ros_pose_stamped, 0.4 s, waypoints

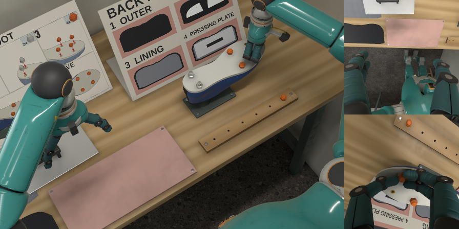R 570 -361 138, 0 0 -100, -52 85 0, 7, tips 0 -14 129, 12 11 131, -12 10 132. L 455 224 357, 0 0 -100, 0 -100 0, 126, tips 0 75 145, 12 -74 147, -12 -74 147. Base. Camera -151 303 1386, 46 -24 -85, -52 -86 -4
right_pose: {position: {x: 0.5702, y: -0.3608, z: 0.1380}, orientation: {x: -0.270, y: 0.963, z: -0.001, w: 0.001}}
right_gripper: {position: 0.0071}
right_thumb: {thumb_x: 0.0000, thumb_y: -0.0136, thumb_z: 0.1290}
right_index: {index_x: 0.0115, index_y: 0.0110, index_z: 0.1307}
right_middle: {middle_x: -0.0115, middle_y: 0.0101, middle_z: 0.1315}
left_pose: {position: {x: 0.4547, y: 0.2237, z: 0.3575}, orientation: {x: 1.000, y: 0.000, z: 0.001, w: 0.001}}
left_gripper: {position: 0.1261}
left_thumb: {thumb_x: 0.0000, thumb_y: 0.0751, thumb_z: 0.1454}
left_index: {index_x: 0.0115, index_y: -0.0741, index_z: 0.1465}
left_middle: {middle_x: -0.0115, middle_y: -0.0741, middle_z: 0.1465}
base: {forward: 0.0000, left: 0.0000, turn_left: 0.000}

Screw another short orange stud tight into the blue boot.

right_pose: {position: {x: 0.5698, y: -0.3607, z: 0.1370}, orientation: {x: 0.202, y: 0.979, z: 0.003, w: 0.002}}
right_gripper: {position: 0.0000}
right_thumb: {thumb_x: 0.0000, thumb_y: -0.0089, thumb_z: 0.1266}
right_index: {index_x: 0.0115, index_y: 0.0049, index_z: 0.1287}
right_middle: {middle_x: -0.0115, middle_y: 0.0040, middle_z: 0.1286}
left_pose: {position: {x: 0.4550, y: 0.2236, z: 0.3573}, orientation: {x: 1.000, y: 0.000, z: 0.001, w: 0.001}}
